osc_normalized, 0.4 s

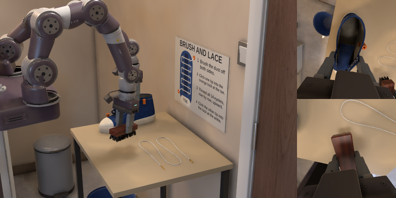R 366 -216 101, -12 1 -99, 33 -94 -5, 41. L 529 -6 138, 0 -1 -100, -1 -100 1, 57. Base. Camera -353 -1557 782, 50 80 -35, 85 -53 -1

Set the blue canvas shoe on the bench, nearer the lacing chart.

[-0.124, -0.043, -0.122, 0.048, -0.119, 0.812, 0.33, -0.001, 0.000, -0.036, -0.002, 0.006, 0.015, 0.01, 0.000, 0.000, 0.000]
